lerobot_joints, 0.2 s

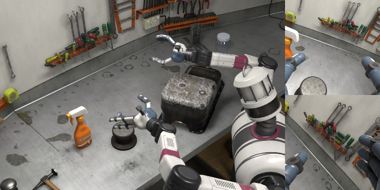R joints 118 110 88 125 26 32 -69, 542 -580 309, 97 -25 2, -20 -72 67, 83, tips 0 -51 145, 23 50 147, 0 50 147, -23 50 147. L joints 127 15 70 106 5 37 43, 625 -173 286, 66 -74 -7, -69 -65 32, 93, tips 0 58 146, 23 -101 131, 0 -52 147, -23 -102 129. Torso joints 165. Camera 427 1126 1434, 9 -77 -64, -100 -9 -2
{"right_j1.pos": 117.7, "right_j2.pos": 109.9, "right_j3.pos": 88.4, "right_j4.pos": 124.7, "right_j5.pos": 26.0, "right_j6.pos": 32.4, "right_j7.pos": -68.8, "right_grip.pos": 66, "right_thumb_x.pos": 0.0, "right_thumb_y.pos": -51.1, "right_thumb_z.pos": 145.0, "right_index_x.pos": 23.0, "right_index_y.pos": 49.8, "right_index_z.pos": 146.6, "right_middle_x.pos": 0.0, "right_middle_y.pos": 49.8, "right_middle_z.pos": 146.6, "right_ring_x.pos": -23.0, "right_ring_y.pos": 49.8, "right_ring_z.pos": 146.6, "left_j1.pos": 127.4, "left_j2.pos": 14.6, "left_j3.pos": 70.2, "left_j4.pos": 105.7, "left_j5.pos": 5.2, "left_j6.pos": 36.6, "left_j7.pos": 43.2, "left_grip.pos": 74, "left_thumb_x.pos": 0.0, "left_thumb_y.pos": 58.1, "left_thumb_z.pos": 145.5, "left_index_x.pos": 23.0, "left_index_y.pos": -100.6, "left_index_z.pos": 131.0, "left_middle_x.pos": 0.0, "left_middle_y.pos": -52.3, "left_middle_z.pos": 146.8, "left_ring_x.pos": -23.0, "left_ring_y.pos": -102.4, "left_ring_z.pos": 129.1, "t1.pos": 164.5}

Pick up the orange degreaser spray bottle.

{"right_j1.pos": 119.5, "right_j2.pos": 101.7, "right_j3.pos": 84.4, "right_j4.pos": 123.7, "right_j5.pos": 23.1, "right_j6.pos": 35.2, "right_j7.pos": -61.1, "right_grip.pos": 66, "right_thumb_x.pos": 0.0, "right_thumb_y.pos": -51.5, "right_thumb_z.pos": 144.8, "right_index_x.pos": 23.0, "right_index_y.pos": 49.4, "right_index_z.pos": 146.7, "right_middle_x.pos": 0.0, "right_middle_y.pos": 49.4, "right_middle_z.pos": 146.7, "right_ring_x.pos": -23.0, "right_ring_y.pos": 49.4, "right_ring_z.pos": 146.7, "left_j1.pos": 139.1, "left_j2.pos": 12.3, "left_j3.pos": 61.4, "left_j4.pos": 101.5, "left_j5.pos": 15.4, "left_j6.pos": 27.4, "left_j7.pos": 35.5, "left_grip.pos": 67, "left_thumb_x.pos": 0.0, "left_thumb_y.pos": 53.9, "left_thumb_z.pos": 145.5, "left_index_x.pos": 23.0, "left_index_y.pos": -102.5, "left_index_z.pos": 128.2, "left_middle_x.pos": 0.0, "left_middle_y.pos": -48.5, "left_middle_z.pos": 146.8, "left_ring_x.pos": -23.0, "left_ring_y.pos": -102.5, "left_ring_z.pos": 129.0, "t1.pos": 164.5}
